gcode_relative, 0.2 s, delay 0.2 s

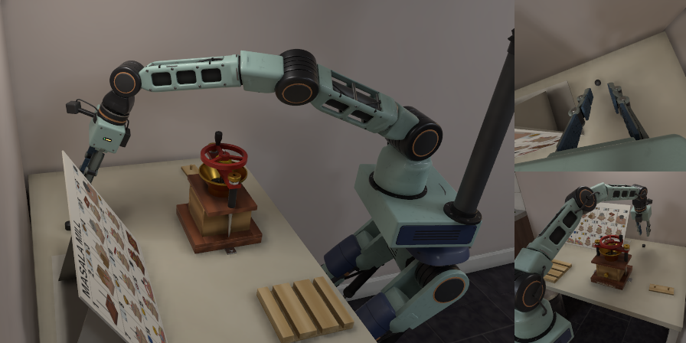R 811 -4 123, 38 0 -92, 11 -99 5, 37. Camera 648 1057 783, -19 -85 -50, -98 16 11

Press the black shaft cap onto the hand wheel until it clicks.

G91 G1 X3.4 Y0.8 Z-15.6 A0.1 B-0.4 C-0.9 S37.2
